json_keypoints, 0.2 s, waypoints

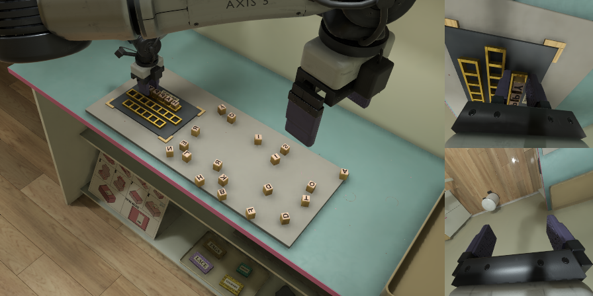R 607 6 688, 0 0 -100, 0 100 0, 94. L -185 281 47, 0 0 -100, -17 99 0, 31. Base. Camera 825 -394 1082, -47 48 -74, 67 74 6
{"right": {"points": [606.7, 6.4, 808.4, 606.7, -50.6, 688.4, 606.7, 63.4, 688.4]}, "left": {"points": [-185.6, 280.7, 167.1, -189.8, 306.1, 47.1, -181.1, 255.8, 47.1]}, "base": [0.0, 0.0, 0.000]}

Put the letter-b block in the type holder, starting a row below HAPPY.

{"right": {"points": [606.5, 6.7, 808.5, 606.5, -50.3, 688.5, 606.5, 63.7, 688.5]}, "left": {"points": [-184.1, 280.3, 182.1, -188.4, 305.8, 62.2, -179.8, 255.5, 62.0]}}
